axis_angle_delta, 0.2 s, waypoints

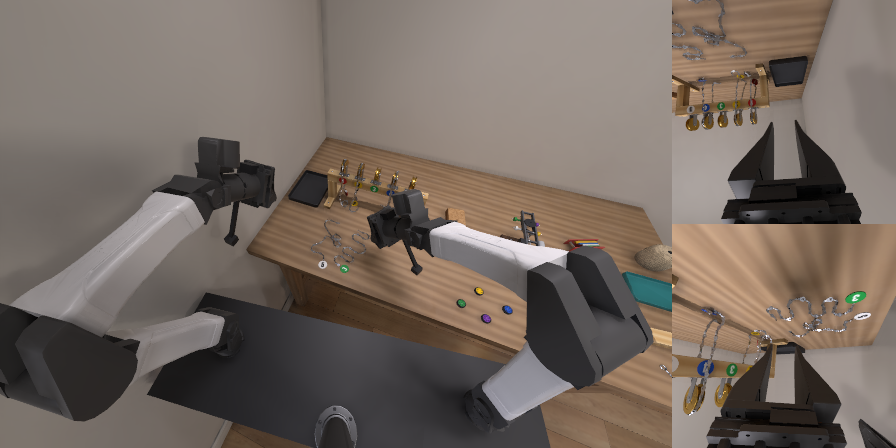R 427 -27 904, 48 53 -70, -73 69 2, 30. L 397 288 1046, 80 -10 -59, 14 99 2, 28. Camera 26 16 1497, 58 13 -81, 22 -98 0

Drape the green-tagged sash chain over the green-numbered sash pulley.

right position: 0.2 0.1 -0.1; rotation: -0.61 -0.44 0.66 1.0; gripper: 2.7
left position: -1.7 1.2 0.0; rotation: -0.02 0.05 1.00 1.3; gripper: 2.8
